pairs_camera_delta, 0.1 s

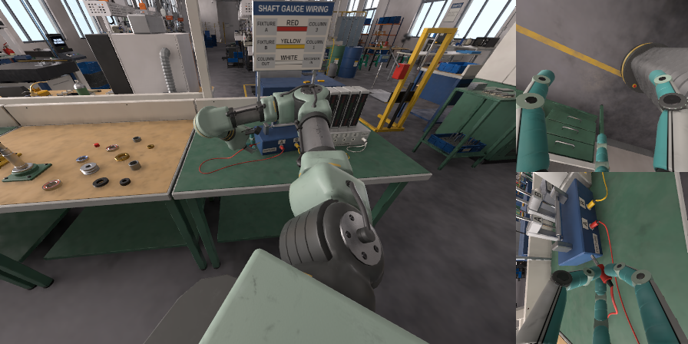R -25 -110 692, 47 12 88, -41 91 9, 10, tips 0 -10 145, 12 6 146, -14 6 146. L -503 354 32, 0 77 64, 50 -56 66, 142, tips 0 82 147, 71 -41 147, -71 -41 147. Base. Head -60 40. Camera 491, 0 -77 -64

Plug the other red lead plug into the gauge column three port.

R: position x=+0 y=+0 z=+2 rotation rx=-0.3 ry=+0.0 rz=+0.0 grip=-10 thumb thumb_x=+0 thumb_y=+1 thumb_z=-1 index index_x=-10 index_y=-1 index_z=-4 middle middle_x=+9 middle_y=-1 middle_z=-3 | L: position x=+0 y=-1 z=+2 rotation rx=-0.2 ry=+0.0 rz=+0.0 | base forward=-10 left=+11 turn_left=-0.6 | head pan=+0.1 tilt=+0.0
